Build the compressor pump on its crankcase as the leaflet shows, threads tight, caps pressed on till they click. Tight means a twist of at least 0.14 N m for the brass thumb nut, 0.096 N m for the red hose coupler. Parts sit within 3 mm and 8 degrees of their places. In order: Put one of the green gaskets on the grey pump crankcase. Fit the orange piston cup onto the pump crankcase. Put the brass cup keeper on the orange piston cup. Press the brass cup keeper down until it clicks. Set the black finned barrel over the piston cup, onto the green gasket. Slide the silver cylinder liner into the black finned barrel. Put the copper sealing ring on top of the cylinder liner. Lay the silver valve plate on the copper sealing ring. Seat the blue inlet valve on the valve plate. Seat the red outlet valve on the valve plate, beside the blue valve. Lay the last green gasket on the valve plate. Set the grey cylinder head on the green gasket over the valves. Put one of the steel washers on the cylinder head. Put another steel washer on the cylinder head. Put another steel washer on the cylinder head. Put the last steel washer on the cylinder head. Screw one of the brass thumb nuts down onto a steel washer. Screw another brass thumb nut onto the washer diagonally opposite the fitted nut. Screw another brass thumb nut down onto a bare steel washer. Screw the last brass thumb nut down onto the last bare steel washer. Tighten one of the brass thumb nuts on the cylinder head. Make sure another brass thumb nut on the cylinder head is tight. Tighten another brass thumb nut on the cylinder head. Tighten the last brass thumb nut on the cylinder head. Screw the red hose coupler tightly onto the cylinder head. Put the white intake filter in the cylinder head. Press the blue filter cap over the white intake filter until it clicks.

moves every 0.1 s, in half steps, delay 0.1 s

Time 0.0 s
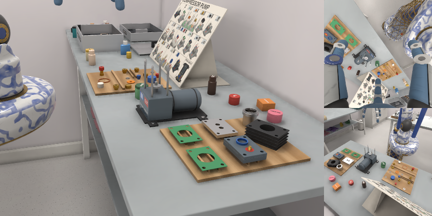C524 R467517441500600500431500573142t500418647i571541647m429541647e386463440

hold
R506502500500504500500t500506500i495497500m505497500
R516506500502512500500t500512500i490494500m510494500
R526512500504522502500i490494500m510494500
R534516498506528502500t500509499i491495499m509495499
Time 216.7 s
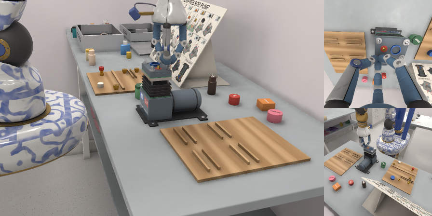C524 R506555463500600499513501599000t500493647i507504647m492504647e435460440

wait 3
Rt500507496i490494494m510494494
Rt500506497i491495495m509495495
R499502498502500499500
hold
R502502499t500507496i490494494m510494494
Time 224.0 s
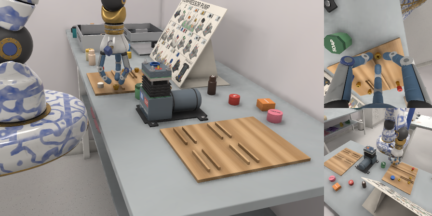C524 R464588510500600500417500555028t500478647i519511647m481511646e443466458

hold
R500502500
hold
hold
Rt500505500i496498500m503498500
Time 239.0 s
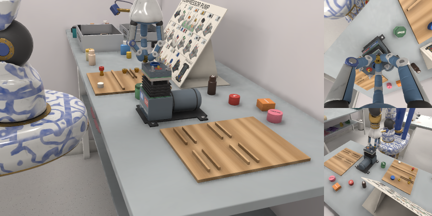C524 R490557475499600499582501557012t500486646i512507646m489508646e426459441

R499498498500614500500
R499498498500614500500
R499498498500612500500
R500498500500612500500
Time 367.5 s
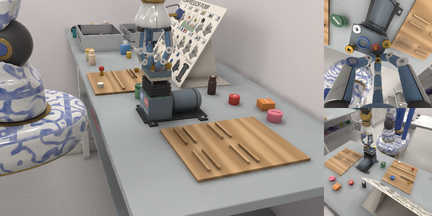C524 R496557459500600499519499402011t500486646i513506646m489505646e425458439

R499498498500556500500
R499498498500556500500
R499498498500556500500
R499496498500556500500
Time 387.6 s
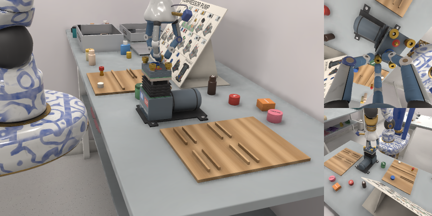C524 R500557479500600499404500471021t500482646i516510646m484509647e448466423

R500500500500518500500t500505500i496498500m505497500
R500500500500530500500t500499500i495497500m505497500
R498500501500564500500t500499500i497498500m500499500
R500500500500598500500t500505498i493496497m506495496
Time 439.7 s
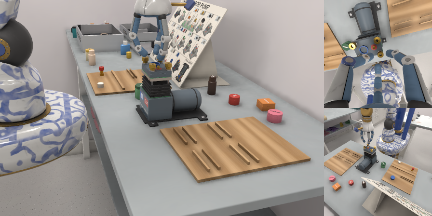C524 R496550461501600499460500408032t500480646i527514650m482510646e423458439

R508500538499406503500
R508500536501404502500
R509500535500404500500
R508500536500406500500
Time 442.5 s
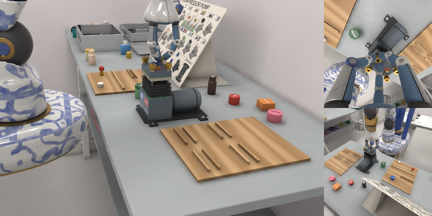C524 R500557479500600499546499411011t500487646i514502646m491510645e435460444

R499498498500552500500i474497486
R499498498500552500500i474498486m513482489
R499498498500554500500i473499486m512481489
R498498496500552500500
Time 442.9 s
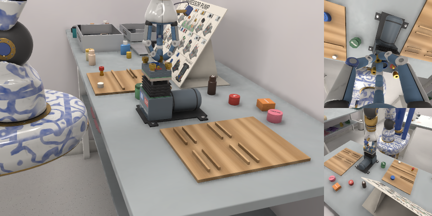C524 R500557479499600499503499400011t500487646i514501646m491510645e435460444

R498498496500538500500t501516491i473500486m512480488
R499498498500524500500
R499500498500498500500t501517491i472501486m510479488
hold
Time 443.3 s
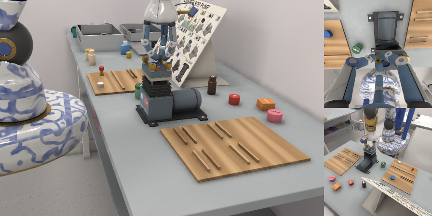C524 R500557479500600500480499402011t500486646i514502646m491510645e435460444

Rt501517491i472501486m510478488
Rt501517490i476495486
Rt501518490i478492486m509478488
Rt501515492i482492489m508481491
Rt500507497i492497496m505494497
Rt500500501i500501500m500501500
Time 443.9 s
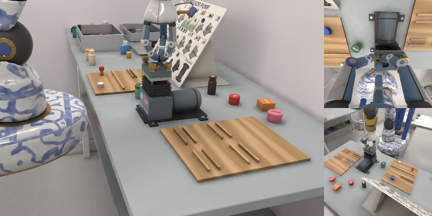C524 R500557478500600500484500401011t500485646i510509646m491508645e435460444

Rt500499500i500502500m499501500
Rt500499500i500502500m498500500
R500500500t500498499i501502500m497500500
Rt500496499i504503499m495501500
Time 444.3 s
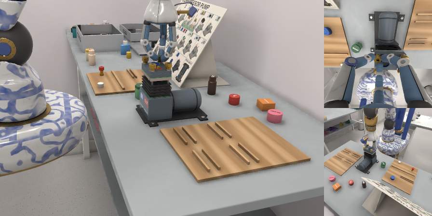C524 R500557478500600499484499401016t500483647i512510647m490510645e435460444

Rt500493499i508503499m491502500
Rt500495500i507501500m493501501
Rm495501501
Ri502499501m496500501
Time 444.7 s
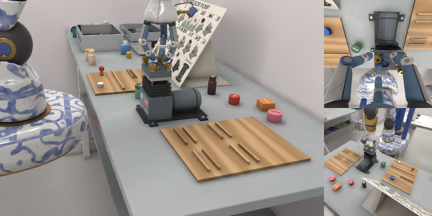C524 R500557478500600499484499401028t500477646i518512646m483511645e435460444

Rm496500501
R500498500m495500501
R498482501m495501502
R495462504500498500500m495501502
R486464517500468500500m499500501
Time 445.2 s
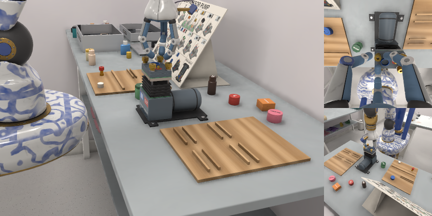C524 R500556478499600499484499401030t500477647i520512647m480511646e434460444

R476478533500430500500m501500500
R467492544500408500500m502500499
R462502548500398500500
R461510550500396500500
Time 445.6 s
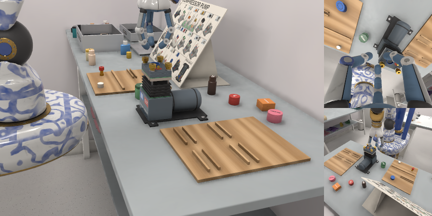C524 R495550485500600499529499404031t500477647i520512647m479512647e431460444

R460516551501396502500
R459518549501398502500
R461520549500398500500
R461522550500396500500
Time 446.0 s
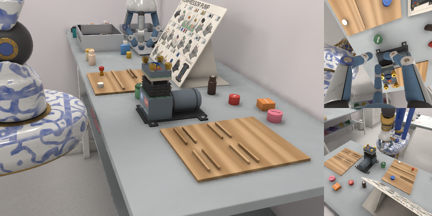C524 R486554496500600499589500454030t500477647i520512647m480512646e430460446

R461522550501396502500
R461522550501396502500
R459522549500396500500
R461522550502398499500
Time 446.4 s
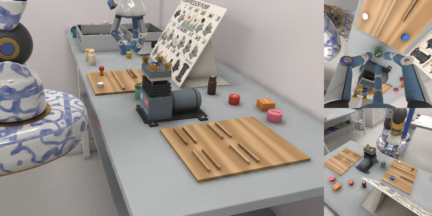C524 R477559507500600499595501532030t500477647i520512647m480512646e433461449

R461522550501398502500
R461520550500396500500
R460520551500396500500
R459522549501396502500
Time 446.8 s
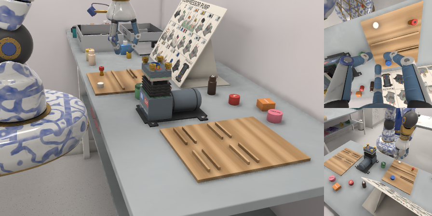C524 R467564520500600499534501594030t500477647i520512647m480512646e437462454

R461522549501396502500e537518523
R461522550502398499500
R461522550502398499500
R461522549500396500500
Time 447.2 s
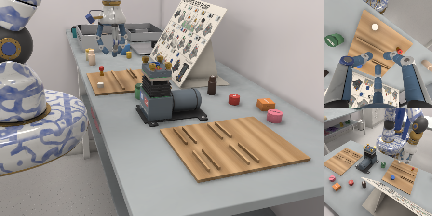C524 R458569531500600500456500590030t500477647i520512647m480512646e444466460

R461520549500398500500
R462520548500402500500
R465520544502408499500
R472516535502426499500
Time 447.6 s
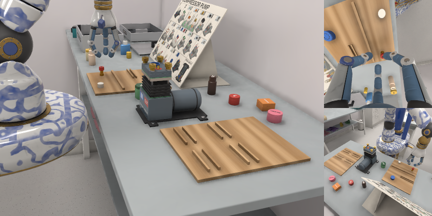C524 R449574542500600499406500533030t500477647i520512647m480512646e452473468

R480510524500448500500
R489506514500472500500
R495502504503490501500
hold
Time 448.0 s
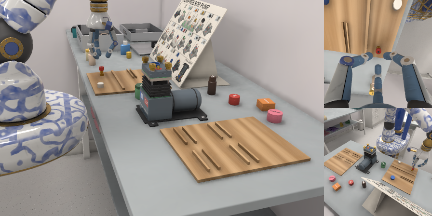C524 R446576546500600500400500499030t500477647i520512647m480512646e455478473

hold
R501514497
R502528495
R503536497
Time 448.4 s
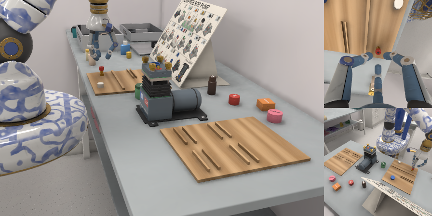C524 R446578546500600501400500499030t500477647i520512647m480512646e456478473

R501538497
R500534500
R498526501
R499516498
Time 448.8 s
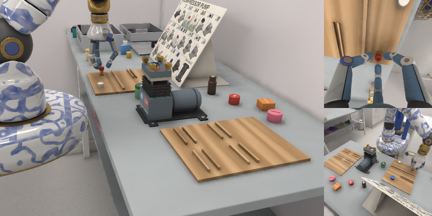C524 R446586546500600500400500499030t500477647i520512647m480512646e457481476

R501504497499500498500
hold
hold
Rt500503500i498498500m502499500
R500500500t500505500i496497500m504498500
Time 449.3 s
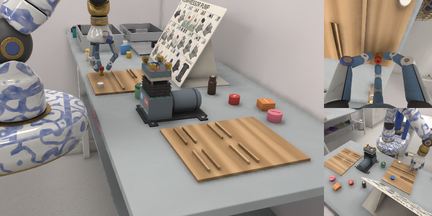C524 R446587545500600500400500499030t500477647i520512647m480512646e457481477

Rt500505500i496497500
Rt500505500i495497500m504497500
Rt500505500i495497500m504497500
Rt500505500i495497500m504497500
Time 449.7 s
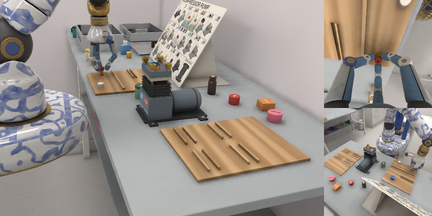C524 R446587545500600500400500499019t500483647i515509647m484509647e457481477

Rt500505500i495497500m504498500
Rt500502499i496498498m503498498
Rt500506496i492495495m508495495
Rt500510494i487492491m514492492
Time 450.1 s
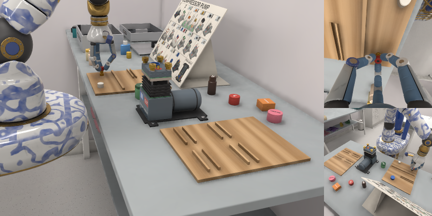C524 R446587545500600500400500499015t500485647i513507647m486508647e457481477

Rt500511494i486492491m514493492
Rt500510495i487493492
hold
hold
R500476500
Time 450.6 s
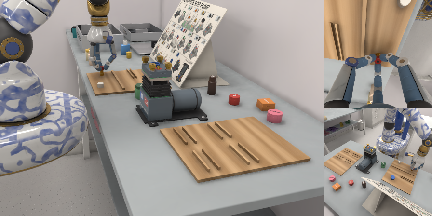C524 R446587545500600500400500499013t500486646i512506646m486507646e457481477

R503452497
R515440476
R529438454e496464438
R543444434498502501500
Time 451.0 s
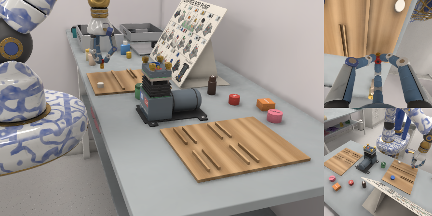C524 R446580545500600500400500499013t500486646i512507646m486508646e456477471

R550452422498504501500
R552454417
R552454417498502501500
R552456417498502501500
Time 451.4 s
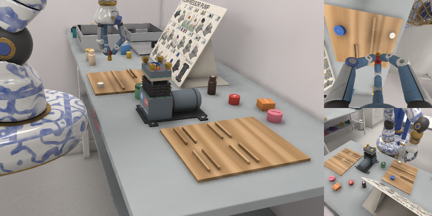C524 R458567527501600500400500501013t500486646i512506646m486508646e452468454

R554456416498502501500
R554454416498502501500
R552454417498502501500
R553456419497504499500
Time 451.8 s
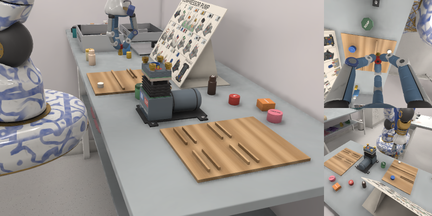C524 R468558511500600500400500503013t500486646i512506646m486508646e439461441

R553456419
R552454417
R551456415498502501500
R553462414
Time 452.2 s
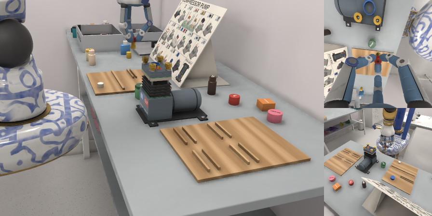C524 R482547491500600500400500505013t500486646i512506646m486508646e422458442

R554472416497502499500
R551498420497502499500
R546520427
R538526443498502501500
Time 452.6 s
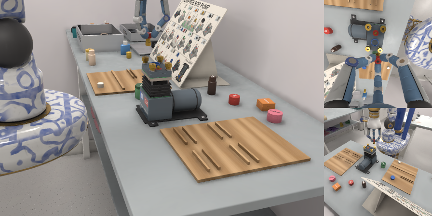C524 R493542473500600500400500507013t500486646i512506646m486508646e422458441

R523520463
R511512482499502498500
hold
hold
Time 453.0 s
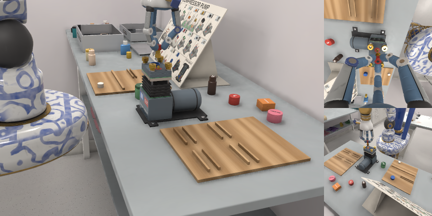C524 R499547464499600500400499508013t500486646i512506646m486508646e427459436

hold
R501500502
R501506502
R500510500
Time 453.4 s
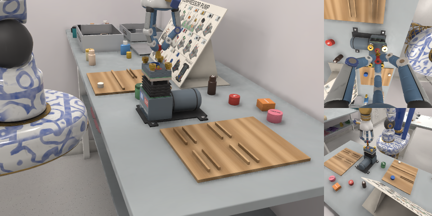C524 R499547464500600499400500508013t500486646i512506646m486508646e427459436

R500510500
R500510500
R500510500
R500510500
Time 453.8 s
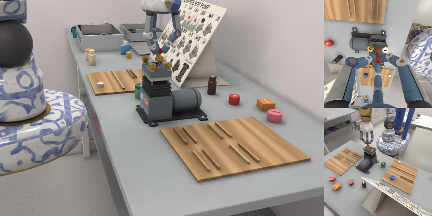C524 R500549464500600499400500508013t500486646i512506646m486508646e429459436

R501510502i487494493m513492492
R503510501
R502508499
R499506498
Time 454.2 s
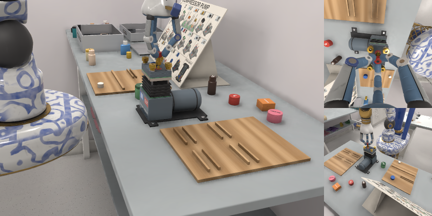C524 R500551464500600499400500508013t500486646i512507646m486507646e430459434

R500508500
R500508500
hold
hold
